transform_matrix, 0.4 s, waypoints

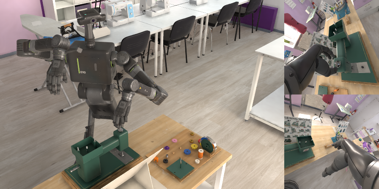R 504 9 534, 0 0 -100, 100 0 0, 96, tips 15 -12 123, 21 106 124, 4 106 125, -13 107 122, -28 104 102. L 459 293 297, 0 0 -100, -96 28 0, 37, tips 15 -20 124, 24 -72 125, 6 -72 125, -10 -40 66, -21 -39 60. Base. Camera 1722 621 1280, -84 -14 -52, -16 99 -1
right matrix: 0.001 1.000 -0.003 0.504 1.000 -0.001 0.002 0.009 0.002 -0.003 -1.000 0.534; gripper: 0.096; thumb: 0.015 -0.012 0.123; index: 0.021 0.106 0.124; middle: 0.004 0.106 0.125; ring: -0.013 0.107 0.122; little: -0.028 0.104 0.102
left matrix: -0.275 -0.961 0.000 0.459 -0.961 0.275 0.001 0.293 -0.001 0.001 -1.000 0.297; gripper: 0.037; thumb: 0.015 -0.020 0.124; index: 0.024 -0.072 0.125; middle: 0.006 -0.072 0.125; ring: -0.010 -0.040 0.066; little: -0.021 -0.039 0.060
base: 0.000 0.000 0.000

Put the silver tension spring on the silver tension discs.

right matrix: 0.001 1.000 -0.001 0.504 1.000 -0.001 0.002 0.009 0.002 -0.001 -1.000 0.534
left matrix: -0.187 -0.982 0.008 0.460 -0.982 0.187 0.000 0.332 -0.002 -0.008 -1.000 0.309; gripper: 0.027; thumb: 0.015 -0.026 0.124; index: 0.024 -0.067 0.125; middle: 0.006 -0.067 0.125; little: -0.022 -0.039 0.059
